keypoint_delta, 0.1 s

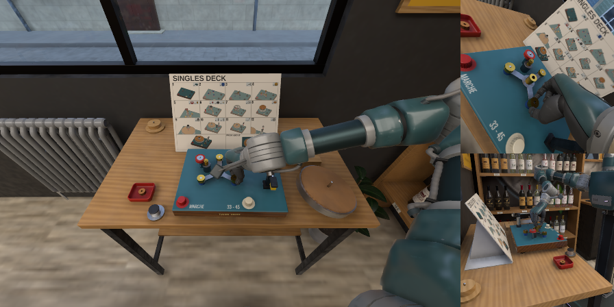R 15 460 349, 1 100 0, -43 0 90, 10, tips 16 29 124, 15 64 125, 6 44 72, -10 40 64, -21 40 58. Base. Camera 1343, 0 71 70, 100 0 0

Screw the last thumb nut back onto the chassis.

R500500500495499508505499490t501513496i502486496m500500497r500500497l501500498 B500500500
